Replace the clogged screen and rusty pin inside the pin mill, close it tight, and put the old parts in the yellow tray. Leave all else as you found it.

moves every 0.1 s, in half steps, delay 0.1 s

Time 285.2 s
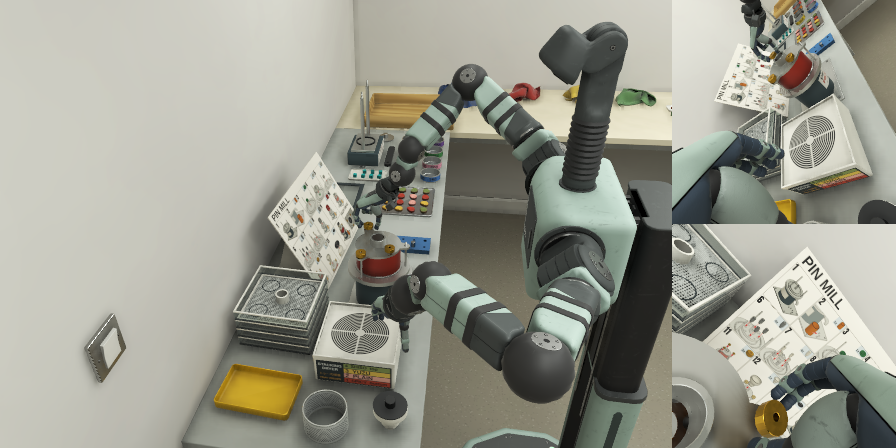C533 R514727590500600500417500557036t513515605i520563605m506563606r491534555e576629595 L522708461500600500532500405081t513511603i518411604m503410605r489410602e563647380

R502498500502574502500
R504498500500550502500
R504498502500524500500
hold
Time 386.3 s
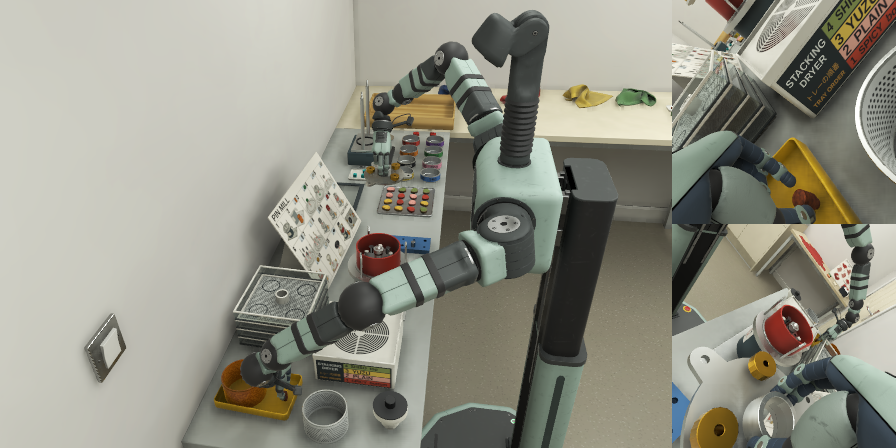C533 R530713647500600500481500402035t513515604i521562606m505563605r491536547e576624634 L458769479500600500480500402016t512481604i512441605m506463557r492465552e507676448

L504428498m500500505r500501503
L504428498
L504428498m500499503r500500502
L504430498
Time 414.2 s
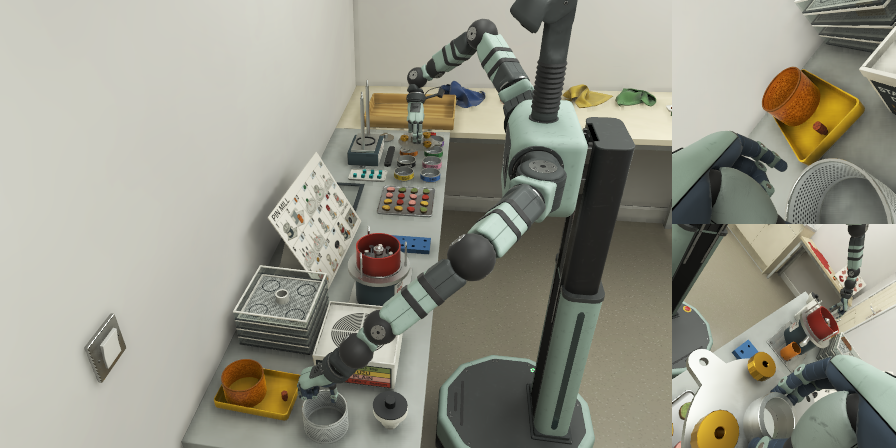C533 R562712702500600500481500402035t512515604i520562606m505563605r491536547e609624689 L480757460500600500598500480041t513498605i513424606m505463562r491466556e560668469

L504500502
hold
hold
hold
L512510497
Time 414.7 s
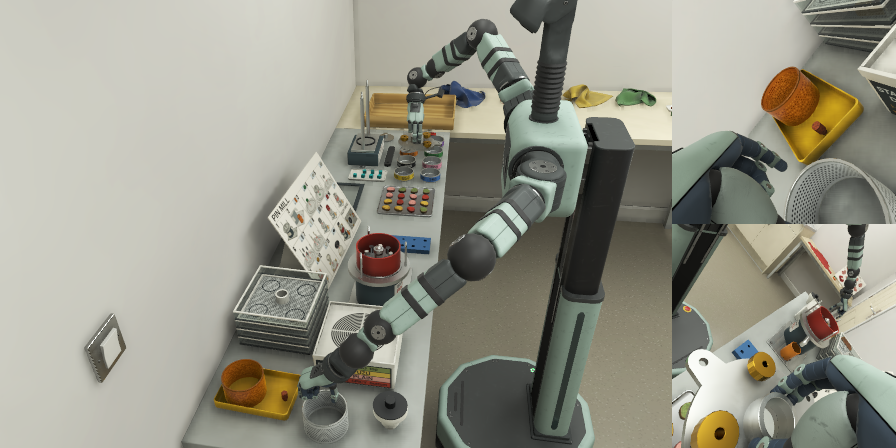C533 R562713702500600500481500402035t512515604i520562606m505563605r491536547e609624689 L480757461500600500598500480041t513498605i513424606m505463562r491466556e560668469

L519524494
L521532492
L518532494
L510532497
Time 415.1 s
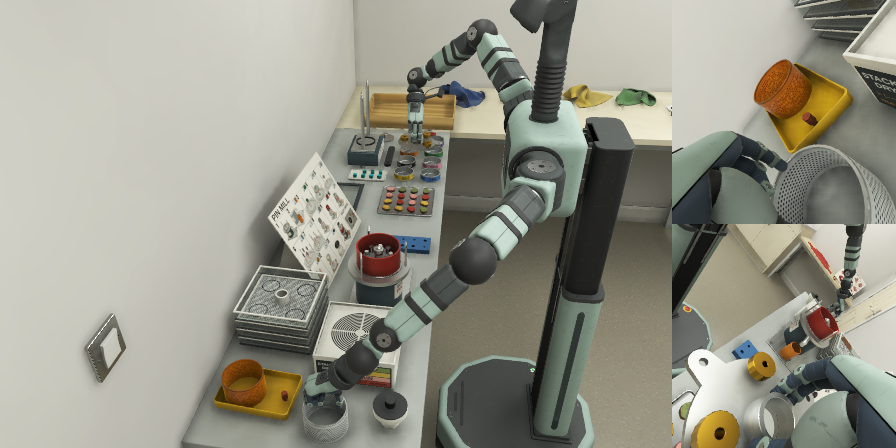C533 R562712702500600500481500402035t512515604i520562606m505563605r491536547e609624689 L484763459500600500598500480041t513498605i513424606m505463562r491466556e561671468

L504528500
L502516502
hold
L502498500
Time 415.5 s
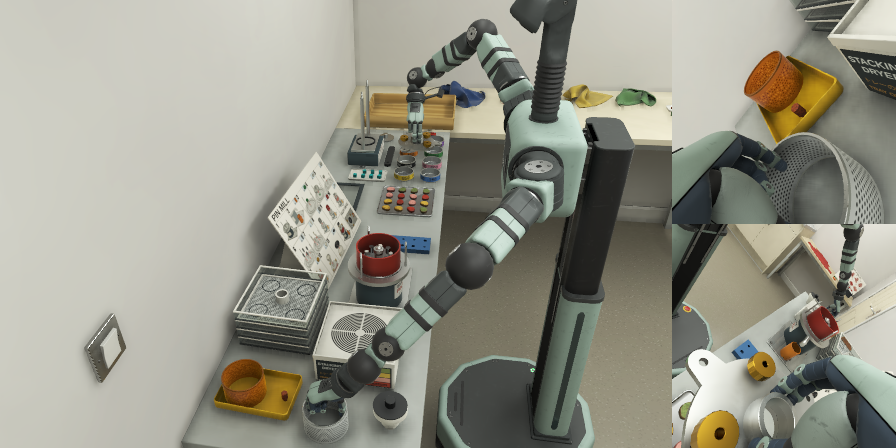C533 R562713702500600500481500402035t512515604i520562606m505563605r491536547e609624689 L484767459500600500598500480041t513498605i513424606m505463562r491466556e560674470

hold
Lt500503500i500496500
Lt500507500i500493500
Lt500510499i500491499
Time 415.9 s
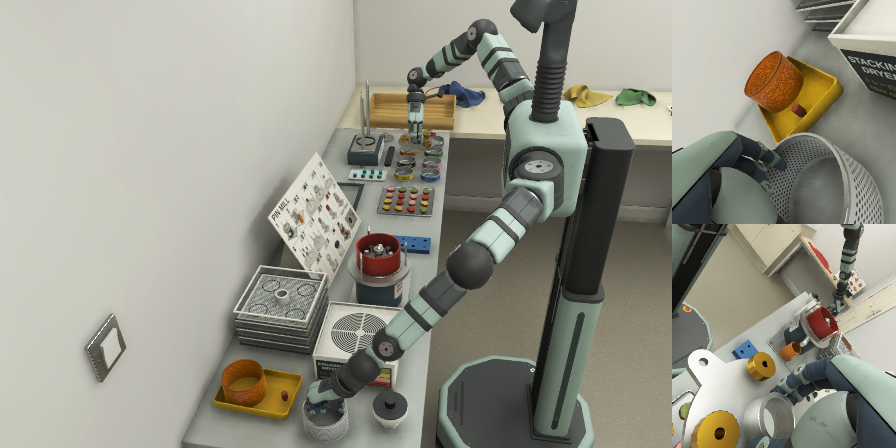C533 R562712702500600500481500402035t512515604i520562606m505563605r491536547e609624689 L484767459500600500598500480046t512501605i513420606m505463562r491466556e560674470

Lt500509499i500493499
Lt500508498i500494498
Lt500509498i500492498
Lt500509497i500491497
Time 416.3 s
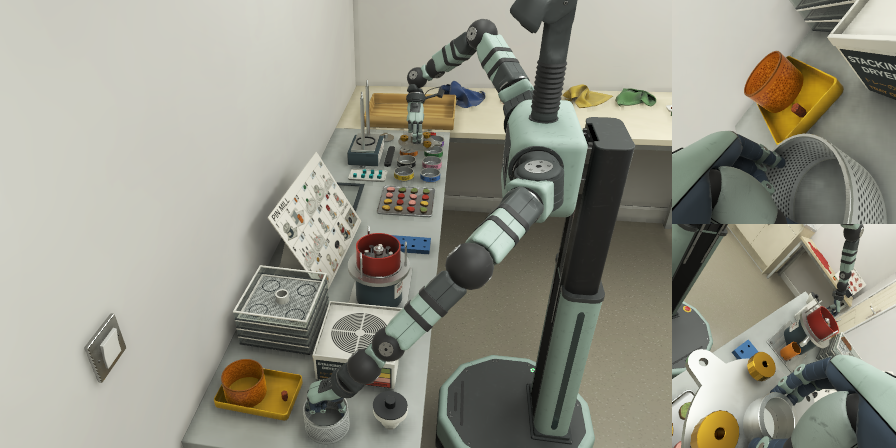C533 R562713702500600500481500402035t512515604i520562606m505563605r491536547e609624689 L484767459500600500598500480050t512504605i513419606m505463562r491466556e560674470

Rt504531490i498485496 L502498500500498500500t500510497i500489497
Lt501511496i501488496
L502498500t501512496i500487496
Lt501514495i500487495
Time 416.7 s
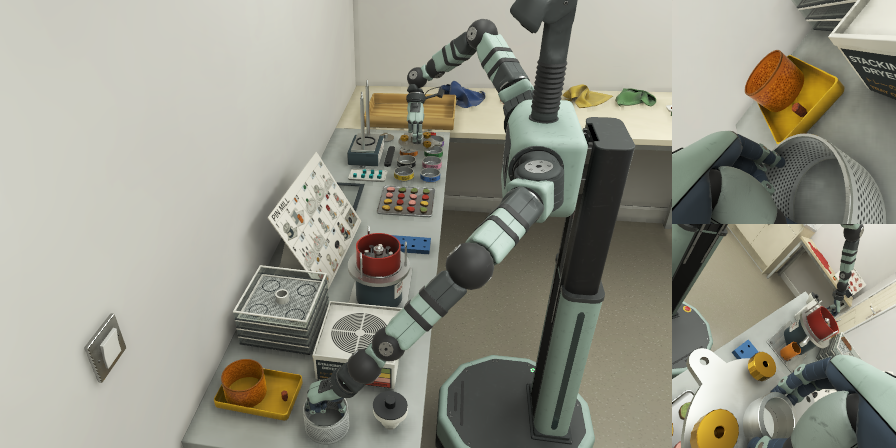C533 R562713702500600500481500402035t513515604i520562606m505563605r491536547e609624689 L484767459500600500598500481049t513503605i513419606m505463562r491466556e560674470

Lr501506500
hold
Lr501504500
hold
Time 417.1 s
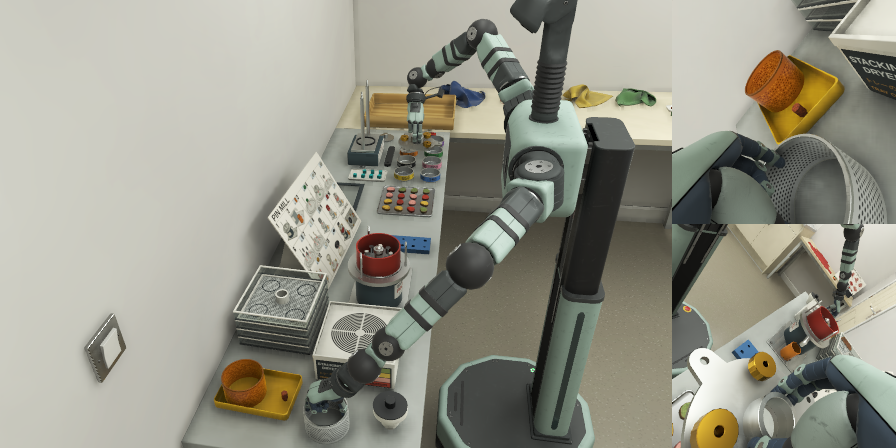C533 R562713702500600500481500402035t513515604i520562606m505563605r491536547e609624689 L484767459500600500598500481049t513503604i513419606m505463562r493472556e560674470

Lt500514496i501486496
hold
hold
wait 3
L502482500
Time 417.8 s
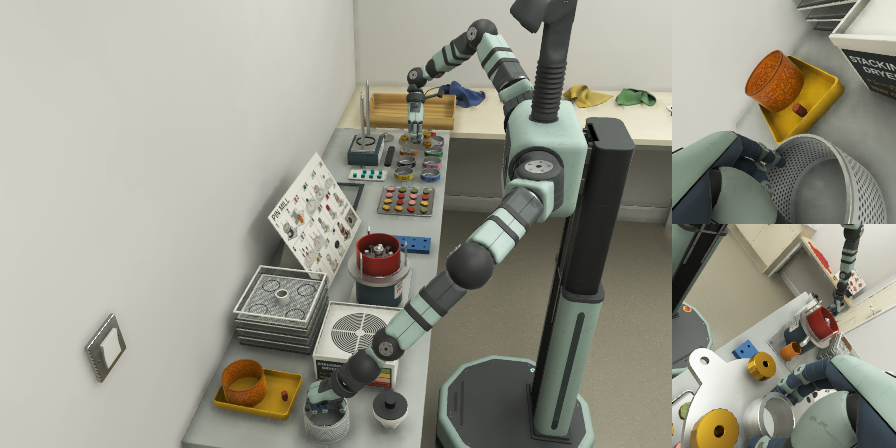C533 R562713702500600500481500402035t513515604i520562606m505563605r491536547e609624689 L484767459500600500598500481049t512503605i513419606m505463562r493472556e560674470

L502464500
L505442506e522466478
L510428515e533456473
L515420527
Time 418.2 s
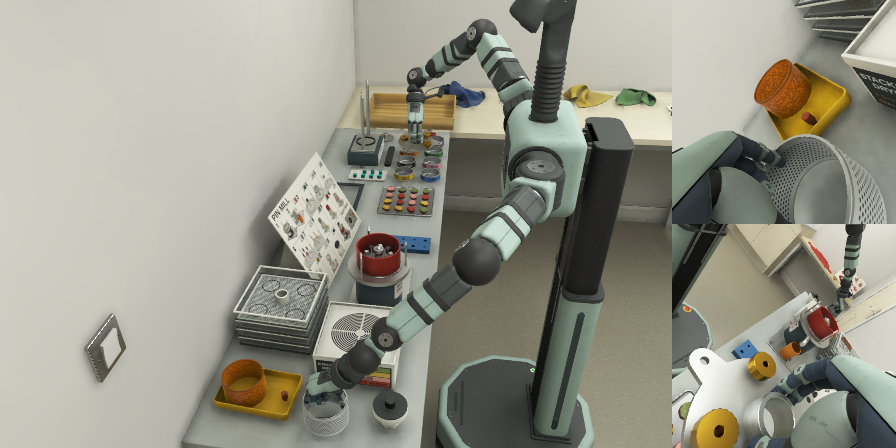C533 R562712701500600500481500402035t513515604i520562606m505563605r491536547e609624689 L484757461500600500598500481049t512503605i513419606m505463562r493472556e565667465

L518424540498502500500
L522422556
L525418570
L530418583
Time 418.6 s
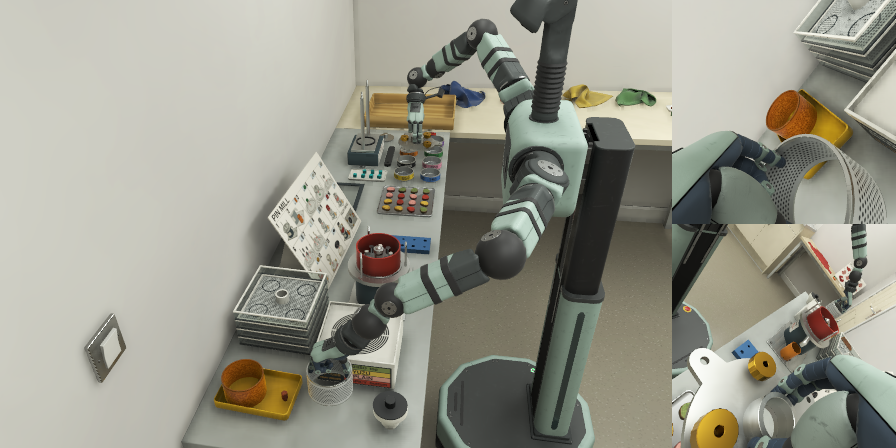C533 R562713701500600500481500402035t513515604i520562606m505563605r491536547e609624689 L488741472500600500598500480049t512503605i513419606m505463562r493472556e574660459

L533420591
L536424595
L536426597
L536428599
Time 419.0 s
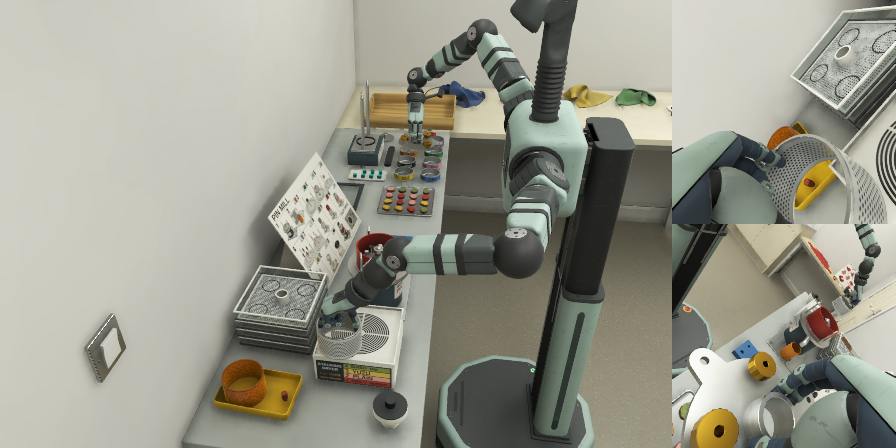C533 R562712702500600500481500402035t513515604i520562606m505563605r491536547e609624689 L495725492500600500598500480049t512503605i513419606m505463562r493472556e578657458

L536428601500500500500
L538438603e466458524
L539448607e455450535
L539462613e444444548
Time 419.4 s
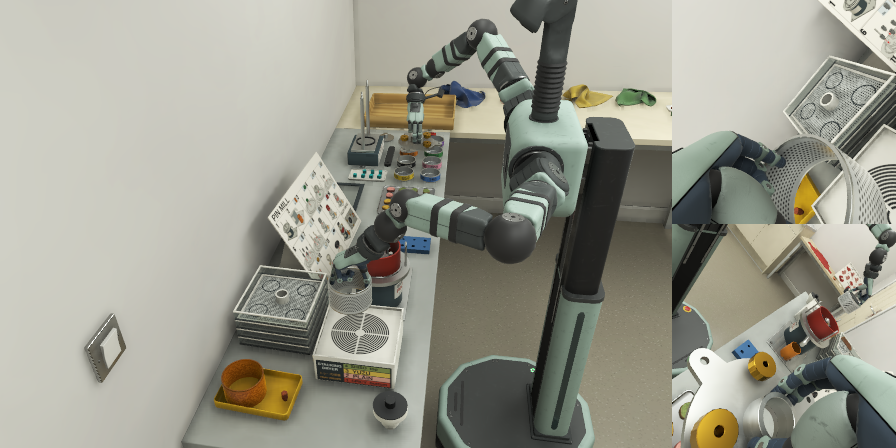C533 R562713702500600500481500402035t513515604i520562606m505563605r491536547e608624689 L502712514500600500598500480049t512503605i513419606m505463562r493472556e572649462

L542474614e436442563
L542488616500500498500
L542494616
Rt502531490m500485495 L542498618
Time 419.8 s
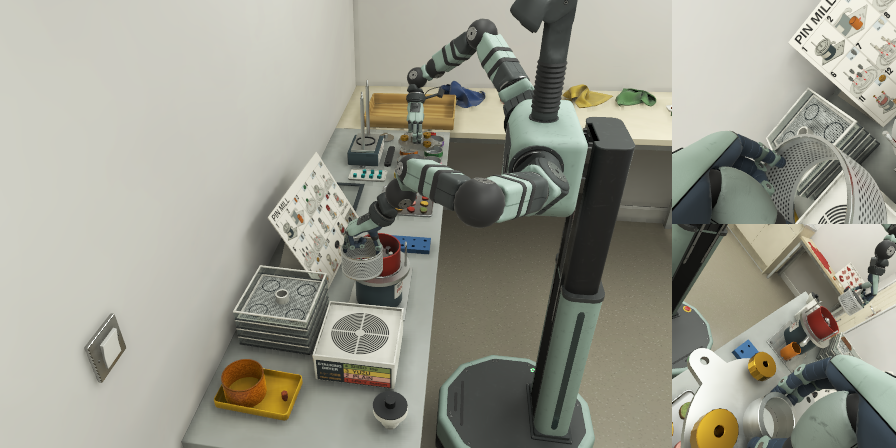C533 R562713702500600500481500402035t513515604i520562606m505563605r491536547e608624689 L511708543500600500598500480049t512503605i513419606m505463562r493472556e559636477

L542500616
L539502613e449458628
L537506605e458474625
L530520579e466494604
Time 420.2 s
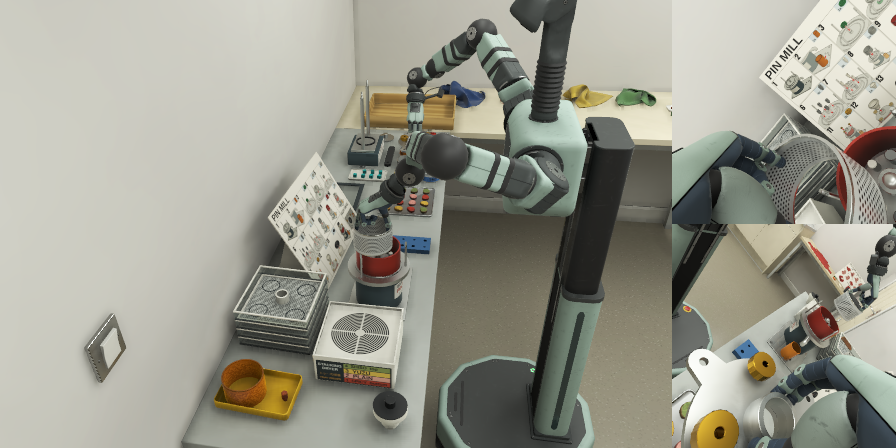C533 R562713702500600500481500402035t513515604i520562606m505563605r491536547e609624689 L518710567500600500598500480049t512503605i513419606m505463562r493472556e548627503

L521532552e474512577
L510536523e481520546
L504530504e486522522
L502516496
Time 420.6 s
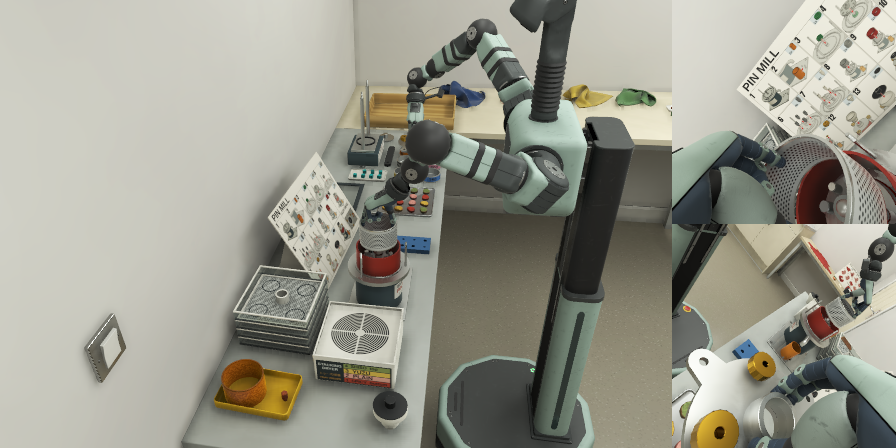C533 R562713702500600500481500402035t513515604i520562606m505563605r491536547e609624688 L520716572500600500598500480049t512503605i513419606m505463562r493472556e544629514

hold
L502498498500500502500
hold
hold
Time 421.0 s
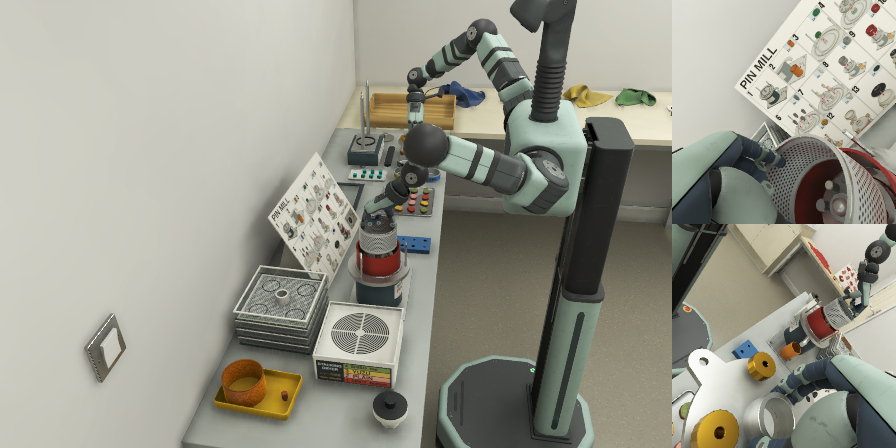C533 R562713702500600500481500402035t513515604i520562606m505563605r491536547e609624689 L520717572500600500598500480049t512503605i513419606m505463562r493472556e543630514

hold
hold
L501498494
hold
L504498496
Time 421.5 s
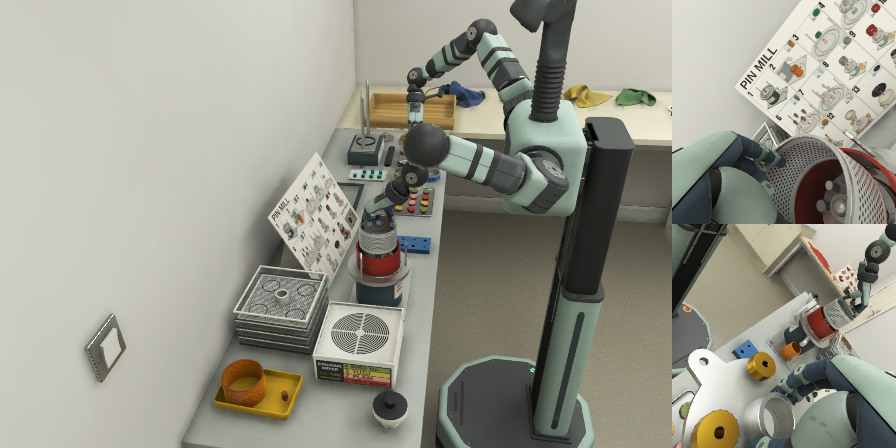C533 R562713702500600500481500402035t513515604i520562606m505563605r491536547e609624689 L520717571500600500598500480049t512503605i513419606m505463562r493472556e543630514

hold
hold
hold
L502514500
L502532502
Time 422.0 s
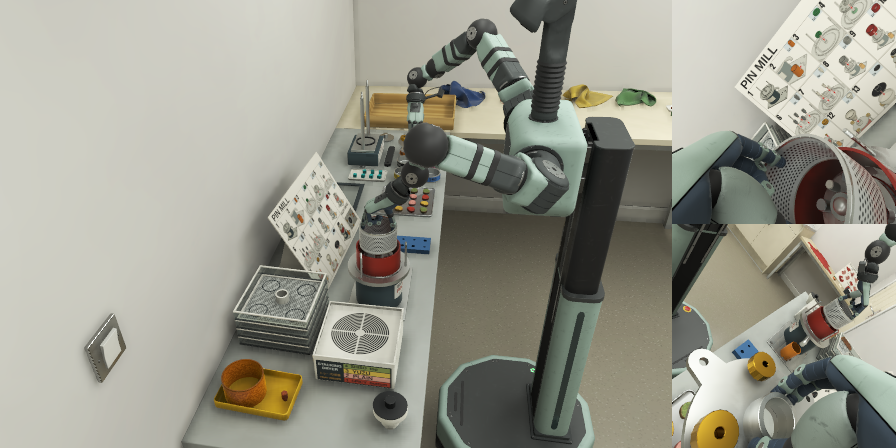C533 R562713702500600500481500402035t513515604i520562606m505563605r491536547e609624689 L520718571500600500598500480049t512503605i513419606m505463562r493472556e543630514

L502552502
L502558500
L502554498
L504542498
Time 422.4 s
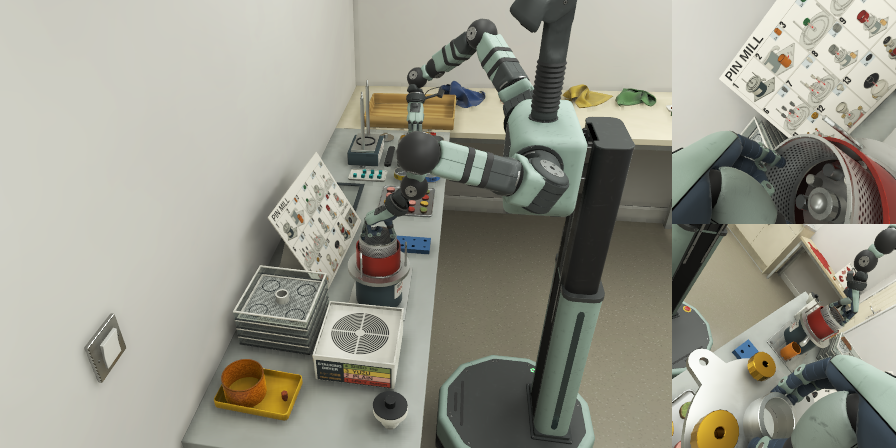C533 R562713702500600500481500402035t513515604i520562606m505563605r491536547e609624689 L520730572500600500598500480049t512503605i513419606m505463562r493472556e539637518

L504522496
hold
L502498498
hold
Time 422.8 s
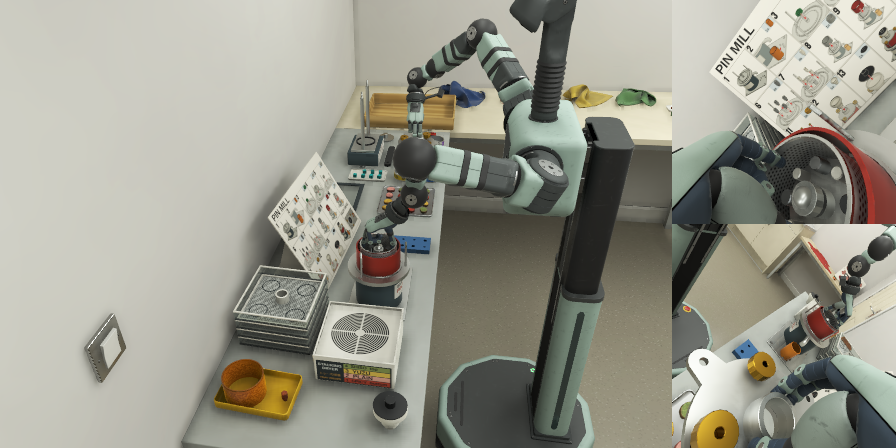C533 R562713702500600500481500402035t513515604i520562606m505563605r491536547e609624689 L520733572500600500598500480049t512503605i513419606m505463562r493472556e538640519

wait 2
L504500496
L504502496
L504506496
L502508496
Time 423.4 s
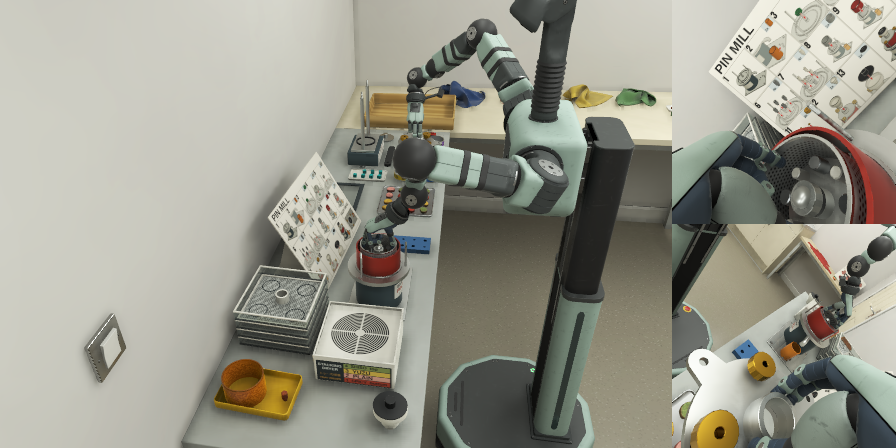C533 R562713702500600500481500402035t513515604i520562606m505563605r491536547e609624689 L520733572500600500598500480049t512503605i513419606m505463562r493472556e538640519

L502510498
L502510498
L502508498e496514498
L502498496e500502500
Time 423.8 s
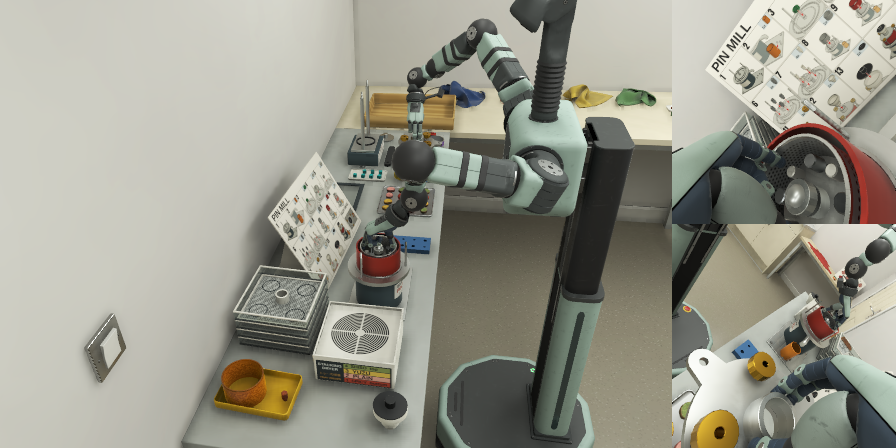C533 R562713702500600500481500402035t513515604i520562606m505563605r491536547e609624689 L520735572500600500598501480050t512503605i513419606m505463562r493472556e538642519

hold
hold
L504498498
hold
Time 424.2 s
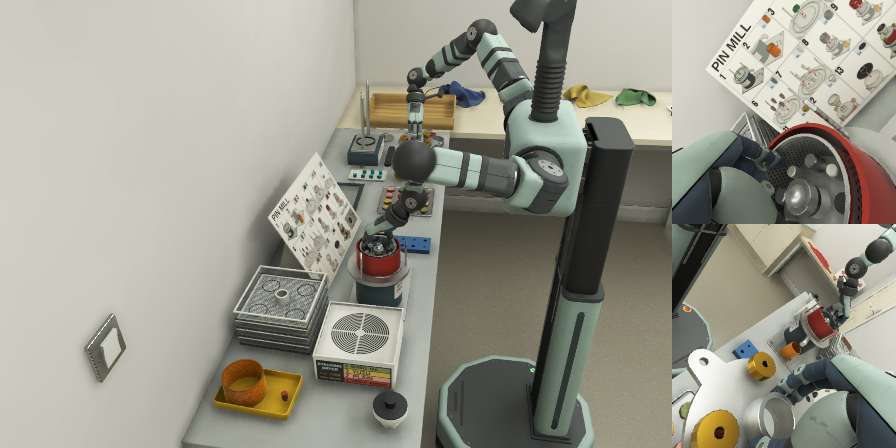C533 R562713702500600500481500402035t513515604i520562606m505563605r491536547e609624689 L520735572500600500598500480049t512503605i513419606m505463562r493472556e538641519

hold
Lt500499500i499500499r499494500
Lt500496500i499502499
hold
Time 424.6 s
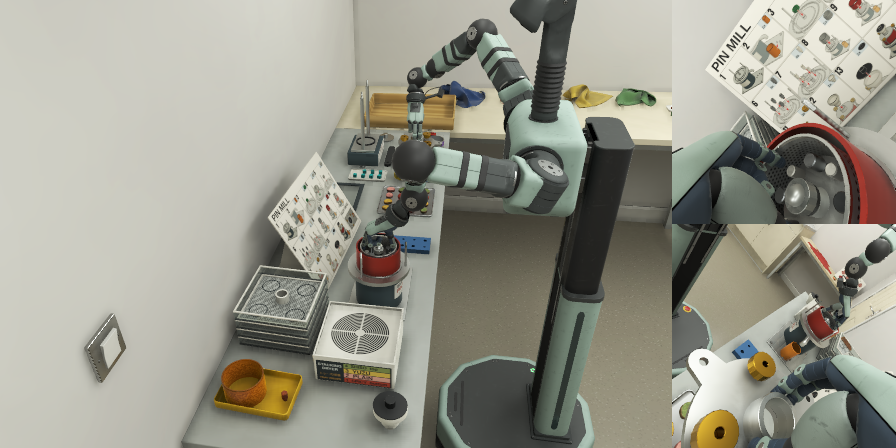C533 R562713702500600500481500402035t513515604i520562606m505563605r491536547e609624689 L520735572500600500598500480048t512502605i512419605m505463562r492467556e538641519

L502496496t500496500i500504500
Rt504531490 L502486496t501493501i501508501
L502474496t501474498i502528498m500500498r500500498
L504462498t500500499i500501500m500500501r500500499
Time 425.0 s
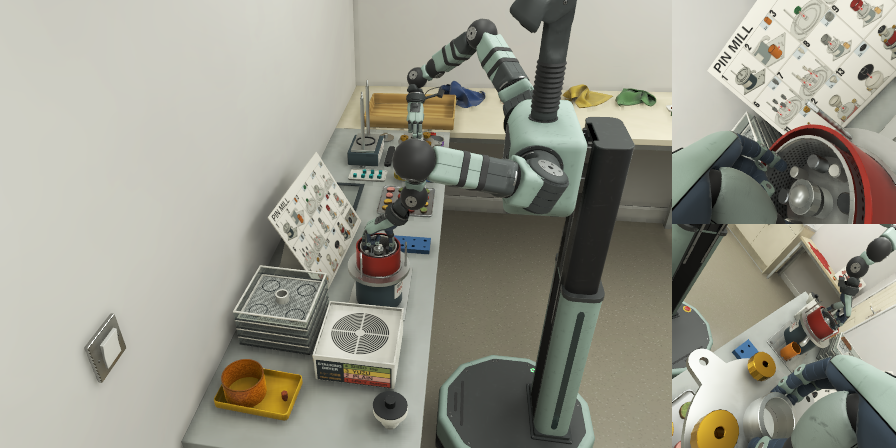C533 R562713702500600500481500402035t513515604i520562606m505563605r491536547e609624689 L520732572500600500598500480030t513491605i513432606m505463562r492466555e539639518

L504452496500502500500t500507499m500500501
L505444489500512500500i499486500m500500501r500500501
L510440479500526500500
L516442462500546498500
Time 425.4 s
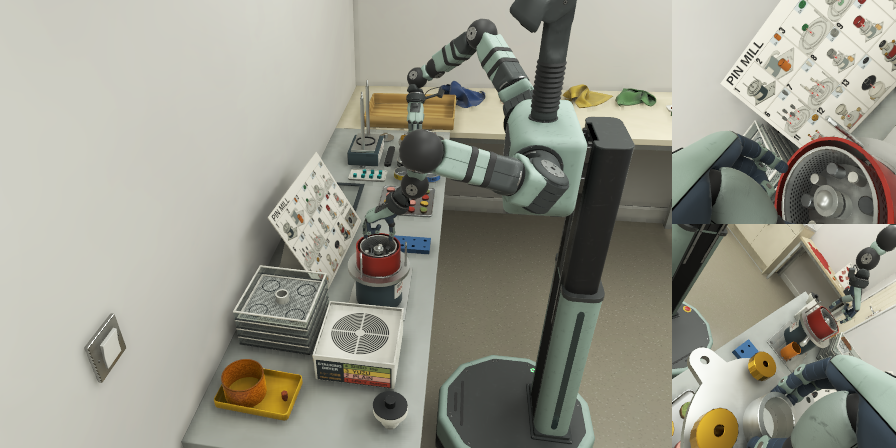C533 R562713702500600500481500402035t513515604i520562606m505563605r491536547e609624689 L520721570500600500596500471040t513497605i513425606m505463563r492466555e543632510

L521446448500566498500e554518342
L527452431500576498500e573544330
L530458421500578500500
L532466420502578500500
